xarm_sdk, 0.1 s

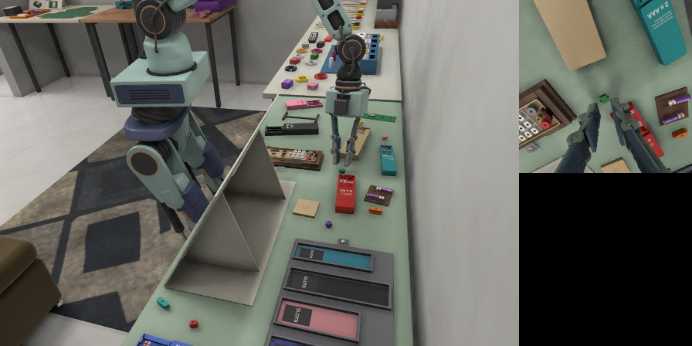R 526 -178 48, -3 -21 -98, 91 -41 6, 20. Base. Camera 430 -1047 588, -13 82 -56, 99 11 -6
arm.set_servo_cartesian([526.2, -178.1, 47.7, 176.5, 11.4, 65.3])
arm.set_gripper_position(125)
base.move(0.0, 0.0, 0.0)

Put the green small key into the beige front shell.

arm.set_servo_cartesian([528.1, -171.7, 47.7, 175.0, 20.9, 67.9])
